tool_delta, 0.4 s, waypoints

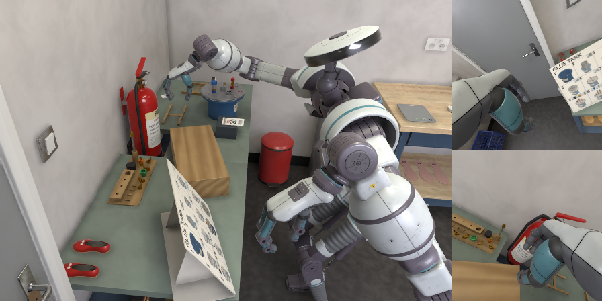R -190 700 1465, 0 100 -1, -98 0 18, 54, tips 21 21 153, 34 95 154, 9 96 154. L 147 623 569, 0 100 0, 95 0 32, 40, tips 21 -27 153, 30 -88 155, 6 -88 154. Base. Camera 1006, 2 56 83, 100 -3 0

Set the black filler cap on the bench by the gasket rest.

R591536531500500515501t500500500i500500500m500500500 L500500500500500500501t500500500i500500500 B500500500
